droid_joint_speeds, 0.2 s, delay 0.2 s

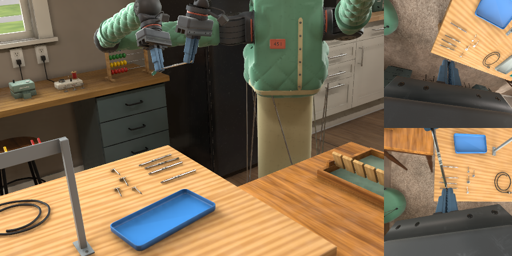R joints 83 79 -64 120 -90 78 -18, 691 -436 1099, 46 21 -86, 79 -54 29, 2. L joints 114 0 -98 77 115 -74 -48, 753 -327 1138, 7 -24 -97, 83 -53 19, 5. Torso joints 577. Camera 2005 -106 1402, -92 -17 -36, -15 99 -6

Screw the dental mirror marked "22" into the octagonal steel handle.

[-0.03, -0.14, 0.01, -0.41, 0.74, 0.36, -0.18, 1.00, 0.11, 0.16, -0.13, 0.40, -0.45, 0.58, 0.18, 1.00, 0.005]
